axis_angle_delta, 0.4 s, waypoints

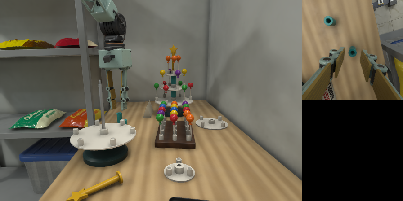R 969 -385 87, -2 0 -100, 41 91 -1, 43. Base. Camera 125 -542 296, 97 1 -23, 0 -100 -3

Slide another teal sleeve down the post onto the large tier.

position: 0.1 0.0 -0.7; rotation: 0.02 -1.00 0.01 1.2
base: 0.0 0.0 0.0
